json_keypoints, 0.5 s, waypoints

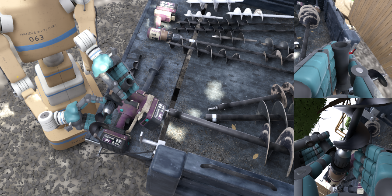R 636 100 306, 32 93 19, 54 -1 -84, 61, tips 0 -45 180, 43 42 183, 14 42 183, -14 42 183, -43 42 183. L 642 199 411, 86 27 -43, 43 -84 34, 21, tips 0 23 194, 43 -24 197, 14 -24 197, -14 -24 197, -43 -24 197. Camera 1325 -66 1581, -44 25 -86, 45 89 2
{"right": {"points": [598.1, -11.3, 282.7, 614.3, 100.7, 339.6, 658.3, 99.6, 271.6], "thumb": [0.0, -45.1, 180.0], "index": [42.7, 41.7, 183.3], "middle": [14.2, 41.7, 183.3], "ring": [-14.2, 41.7, 183.3], "little": [-42.7, 41.7, 183.3]}, "left": {"points": [538.2, 167.4, 462.3, 650.7, 182.1, 418.1, 633.1, 216.7, 404.1], "thumb": [0.0, 22.8, 193.8], "index": [42.7, -24.3, 196.9], "middle": [14.2, -24.4, 196.9], "ring": [-14.2, -24.3, 196.9], "little": [-42.7, -24.2, 196.9]}}

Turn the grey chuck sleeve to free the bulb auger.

{"right": {"points": [617.2, 0.1, 246.4, 610.7, 95.5, 329.4, 667.4, 112.8, 274.7], "thumb": [0.0, -44.5, 179.9], "index": [42.7, 42.2, 183.0], "middle": [14.2, 41.5, 183.5], "ring": [-14.2, 42.2, 183.0], "little": [-42.7, 42.2, 183.0]}, "left": {"points": [536.3, 165.7, 469.3, 646.3, 187.8, 424.8, 635.1, 210.5, 416.2], "thumb": [1.0, -69.2, 135.8], "index": [42.7, 34.9, 173.3], "middle": [14.2, 35.1, 173.2], "ring": [-14.2, 34.3, 173.2], "little": [-42.7, 34.6, 173.2]}}
